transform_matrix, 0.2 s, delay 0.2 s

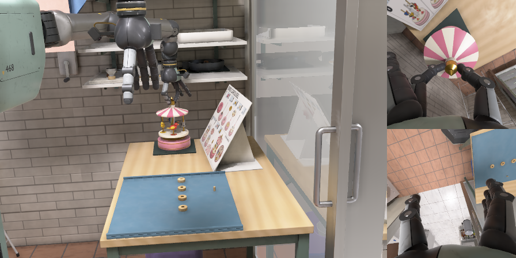R 475 -152 443, 0 0 -100, 0 100 0, 126, tips 0 -75 145, 23 74 147, 0 74 147, -23 74 147. L 372 789 222, 0 0 -100, -50 -87 1, 20, tips 0 19 145, 23 -101 131, 0 -18 146, -23 -99 132. Base. Camera 704 -994 591, -13 95 -27, 99 12 -4
right matrix: -1.000 0.000 -0.002 0.475 0.000 1.000 -0.002 -0.152 0.002 -0.002 -1.000 0.443; gripper: 0.126; thumb: 0.000 -0.075 0.145; index: 0.023 0.074 0.147; middle: 0.000 0.074 0.147; ring: -0.023 0.074 0.147
left matrix: 0.866 -0.500 -0.002 0.372 -0.500 -0.866 -0.005 0.789 0.001 0.005 -1.000 0.222; gripper: 0.020; thumb: 0.000 0.019 0.145; index: 0.023 -0.101 0.131; middle: 0.000 -0.018 0.146; ring: -0.023 -0.099 0.132
base: 0.000 0.000 0.000

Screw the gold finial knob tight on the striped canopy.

right matrix: -1.000 0.000 -0.001 0.474 0.000 1.000 -0.001 -0.152 0.001 -0.001 -1.000 0.443
left matrix: 0.149 -0.989 0.002 0.371 -0.989 -0.149 -0.007 0.790 0.008 -0.001 -1.000 0.222; gripper: 0.003; thumb: 0.000 -0.011 0.128; index: 0.023 -0.091 0.139; middle: 0.000 0.026 0.117; ring: -0.023 -0.089 0.140
base: 0.000 0.000 0.001
